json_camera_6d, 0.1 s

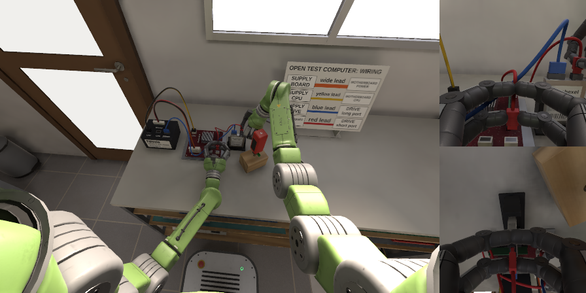R 112 -60 820, -36 49 79, -13 81 -57, 0, tips 18 -6 129, 18 4 129, -18 9 130, -18 -10 130. L -10 -14 814, 10 -82 57, 100 8 -6, 0, tips 19 8 132, 18 -5 132, -18 -13 130, -18 13 130. Base. Camera 1592, 0 -58 -81
{"right": {"position": [0.112, -0.060, 0.820], "rotation": [0.923, 0.307, 0.231, -0.128, 0.813, -0.568], "gripper": 0.000, "thumb": [0.018, -0.006, 0.129], "index": [0.018, 0.004, 0.129], "middle": [-0.018, 0.009, 0.130], "ring": [-0.018, -0.010, 0.130]}, "left": {"position": [-0.010, -0.014, 0.814], "rotation": [-0.005, -0.569, -0.822, 0.995, 0.077, -0.060], "gripper": 0.000, "thumb": [0.019, 0.008, 0.132], "index": [0.018, -0.005, 0.132], "middle": [-0.018, -0.013, 0.130], "ring": [-0.018, 0.013, 0.130]}, "base": [0.000, 0.000, 0.000]}

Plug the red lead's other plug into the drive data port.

{"right": {"position": [0.112, -0.058, 0.823], "rotation": [0.923, 0.307, 0.230, -0.129, 0.813, -0.568], "gripper": 0.000, "thumb": [0.018, 0.011, 0.116], "index": [0.018, -0.022, 0.107], "middle": [-0.018, -0.019, 0.107], "ring": [-0.018, 0.018, 0.107]}, "left": {"position": [-0.010, -0.014, 0.814], "rotation": [-0.005, -0.569, -0.822, 0.995, 0.077, -0.059], "gripper": 0.000, "thumb": [0.019, -0.013, 0.114], "index": [0.018, 0.025, 0.105], "middle": [-0.018, 0.016, 0.108], "ring": [-0.018, -0.016, 0.109]}, "base": [0.000, 0.000, 0.000]}
